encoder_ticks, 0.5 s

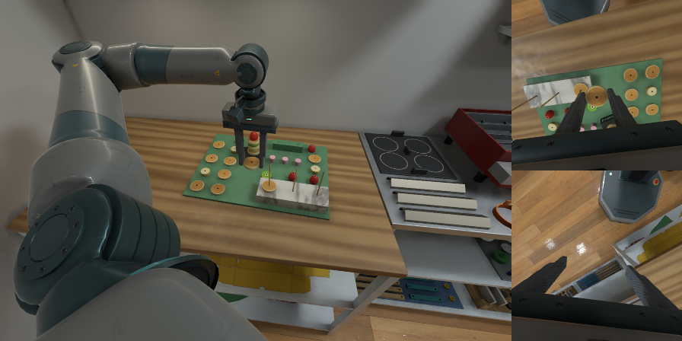R joints 84 47 -57 126 -76 115 -99, 463 -241 238, 0 0 -100, 0 100 0, 128. L joints 113 78 -106 130 -83 92 -94, 421 413 159, 0 0 -100, -57 82 0, 47. Torso joints 670. Base. Head 47 44. Camera 110 61 579, 49 53 -70, 73 -68 0
3000,2584,1397,3486,1183,3357,923,128,3337,2939,839,3528,1107,3095,982,47,670,0,0,2048,2583,2549

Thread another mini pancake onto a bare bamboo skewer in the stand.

3000,2584,1397,3488,1182,3357,924,128,3328,2733,840,3434,1149,3043,1079,45,671,0,0,2048,2582,2549
